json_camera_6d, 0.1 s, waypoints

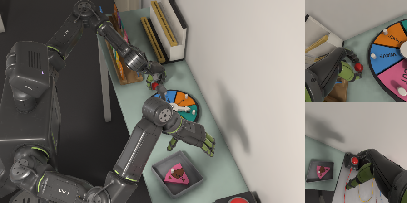R 111 137 1408, -3 65 76, 100 -4 6, 96, tips 15 -12 123, 21 106 124, 4 106 125, -13 107 122, -28 104 102. L 12 -74 1984, -3 65 76, -74 49 -46, 38, tips 15 -20 124, 23 -73 125, 7 -74 125, -10 -40 66, -22 -39 59. Camera 1478, 2 -65 -76
{"right": {"position": [0.111, 0.137, 1.408], "rotation": [-0.069, -0.758, 0.649, 0.997, -0.036, 0.064], "gripper": 0.096, "thumb": [0.015, -0.012, 0.123], "index": [0.021, 0.106, 0.124], "middle": [0.004, 0.106, 0.125], "ring": [-0.013, 0.107, 0.122], "little": [-0.028, 0.104, 0.102]}, "left": {"position": [0.012, -0.074, 1.984], "rotation": [0.672, 0.575, -0.467, -0.740, 0.493, -0.458], "gripper": 0.038, "thumb": [0.015, -0.020, 0.124], "index": [0.023, -0.073, 0.125], "middle": [0.007, -0.074, 0.125], "ring": [-0.010, -0.040, 0.066], "little": [-0.022, -0.039, 0.059]}}

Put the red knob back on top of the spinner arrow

{"right": {"position": [0.111, 0.138, 1.408], "rotation": [-0.069, -0.758, 0.648, 0.997, -0.037, 0.063], "gripper": 0.096, "thumb": [0.015, -0.012, 0.123], "index": [0.021, 0.106, 0.124], "middle": [0.004, 0.106, 0.125], "ring": [-0.013, 0.107, 0.122], "little": [-0.028, 0.104, 0.102]}, "left": {"position": [0.012, -0.073, 1.985], "rotation": [0.672, 0.575, -0.467, -0.740, 0.494, -0.457], "gripper": 0.029, "thumb": [0.016, -0.025, 0.124], "index": [0.023, -0.071, 0.125], "middle": [0.007, -0.072, 0.125], "ring": [-0.010, -0.040, 0.065], "little": [-0.021, -0.039, 0.058]}}
